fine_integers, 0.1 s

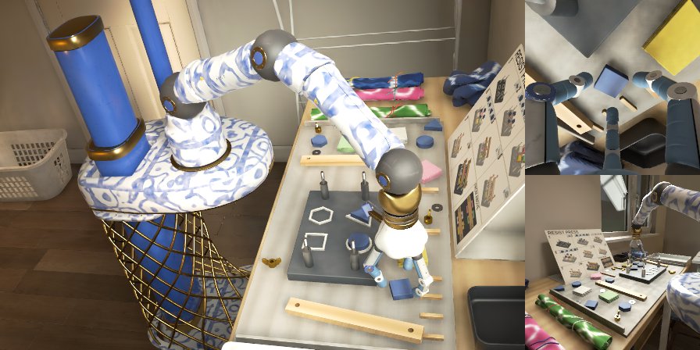R 566 -327 47, 0 -1 -100, 96 26 -1, 57, tips 0 -36 147, 32 18 146, -32 18 147. Base. Camera 604 -1027 830, -29 76 -58, 96 23 -18
56605,-32686,4664,19057,24929,-163,5731,0,-3636,14674,3204,1832,14640,-3179,1832,14673,0,0,0

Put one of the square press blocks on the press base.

56647,-32681,3291,19054,24917,-158,5744,0,-3643,14671,3183,1811,14637,-3165,1778,14665,-19,-9,0
